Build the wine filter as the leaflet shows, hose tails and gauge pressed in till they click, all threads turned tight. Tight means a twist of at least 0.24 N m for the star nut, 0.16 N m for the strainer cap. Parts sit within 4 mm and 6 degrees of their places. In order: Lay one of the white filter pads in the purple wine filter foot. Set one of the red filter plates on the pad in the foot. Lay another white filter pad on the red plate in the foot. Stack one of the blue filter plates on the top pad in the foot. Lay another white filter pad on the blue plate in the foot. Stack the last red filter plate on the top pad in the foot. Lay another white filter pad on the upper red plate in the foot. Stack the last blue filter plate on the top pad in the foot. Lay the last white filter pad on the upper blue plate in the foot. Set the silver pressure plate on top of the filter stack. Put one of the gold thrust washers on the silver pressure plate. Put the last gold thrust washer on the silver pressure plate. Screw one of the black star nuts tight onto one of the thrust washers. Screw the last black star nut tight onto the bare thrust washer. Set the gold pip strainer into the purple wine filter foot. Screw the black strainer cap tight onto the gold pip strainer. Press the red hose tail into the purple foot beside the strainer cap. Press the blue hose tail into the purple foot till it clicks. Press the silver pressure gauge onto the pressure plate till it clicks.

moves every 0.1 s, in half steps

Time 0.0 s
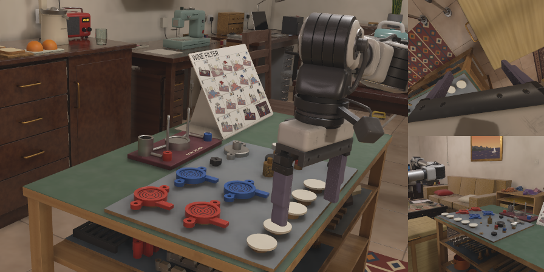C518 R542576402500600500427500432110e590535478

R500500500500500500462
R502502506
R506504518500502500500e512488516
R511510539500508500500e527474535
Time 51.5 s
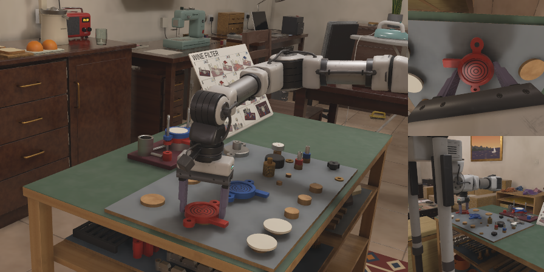C518 R508620484500600500403500526075e558554559

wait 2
R500488500
R499472504
R496446520
R493430541
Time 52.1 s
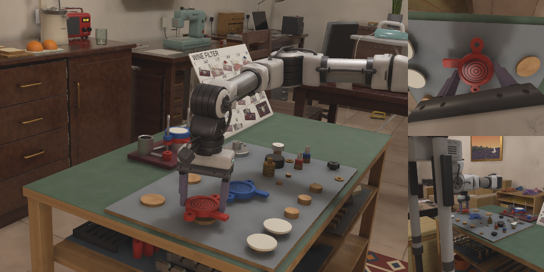C518 R508615485500600501403500526075e558551561

R486430577
R483444605
R478460628499500498500
R477470632
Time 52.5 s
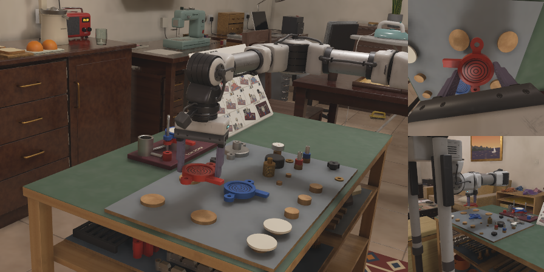C518 R505604504500600500403500526075e564545573

R476474635e543496566
R476474635e545494559
R476474635
R476476635
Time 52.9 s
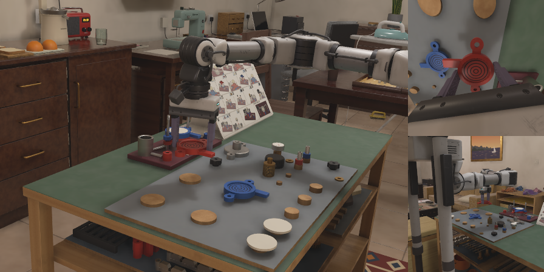C518 R500599531500600500403500526075e573543585

R475474633
R478474634
R478474634
R478474634
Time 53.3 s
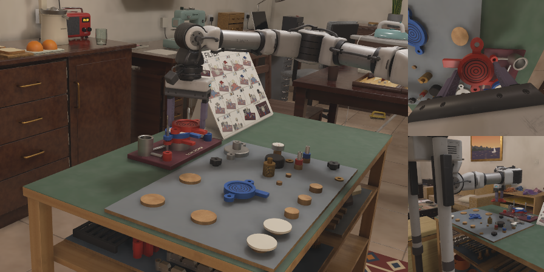C518 R495593558500600500403500526075e579540591

R475474633
R476474630
R478480622
R482488603
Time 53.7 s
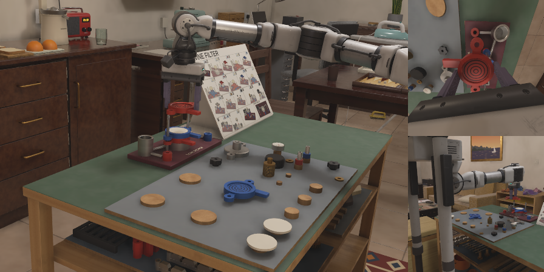C518 R490589584500600500403501526075e580538592

R487504568
R493516536
R496520514
R499514504
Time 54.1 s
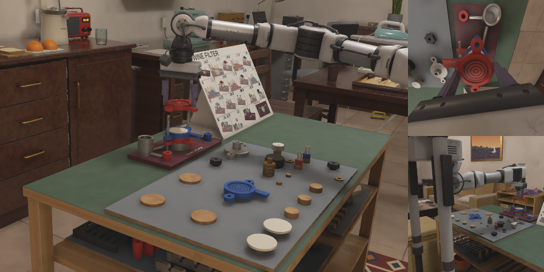C518 R489591594500600500403500526075e579538591

hold
R499502498
hold
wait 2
R502508499
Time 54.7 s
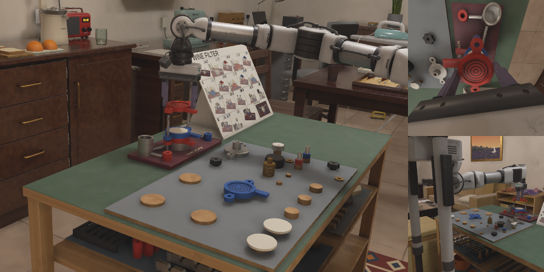C518 R488592594500600500403500526075e579539591

R502514499
R500518500
R500514500
R500508500
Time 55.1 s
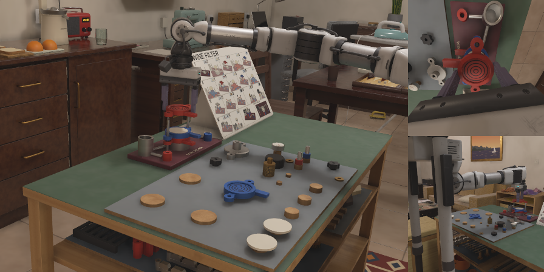C518 R489595594500600500403500526075e579540591

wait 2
R500500500
hold
R500506500
R500518500
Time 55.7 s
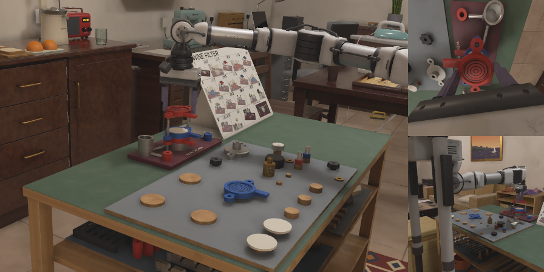C518 R489595594500600500403500526075e579541591

R500536500
R500554500
R500560500
R500548500
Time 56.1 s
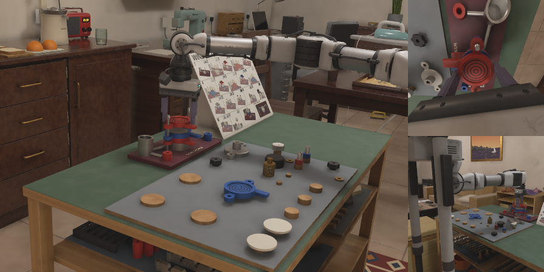C518 R489605594501600500403500526075e579545591

R500528500498500501511
R500510500
hold
R500502500
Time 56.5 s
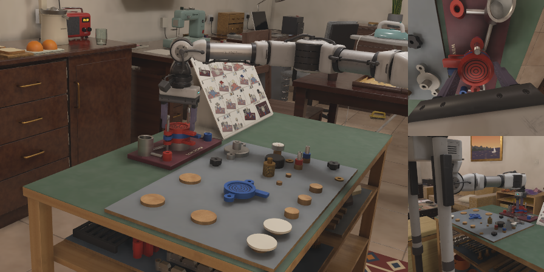C518 R489608594500600500403500526075e579547591

hold
hold
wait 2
R500488500
R502470499
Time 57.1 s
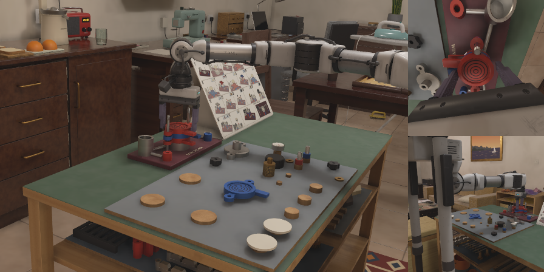C518 R489608594500600499403500526086e579547591

R504440494
R509420482500502500486
R521414451
R536426420500504500500e524470521
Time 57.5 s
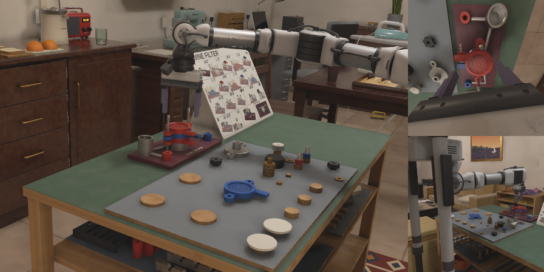C518 R491594590500600500404500527086e581540593

R549462395502506499500
R557498382500508500500
R561520374499508498500
R561524374497508499500
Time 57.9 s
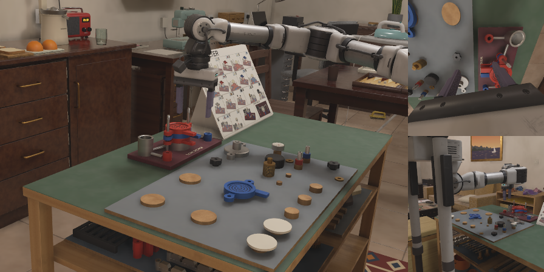C518 R501590568499600501405499531072e587539598

R560526372497508499500
R561528374497508499500
R558526373499508498500
R558526373499508498500e475518481
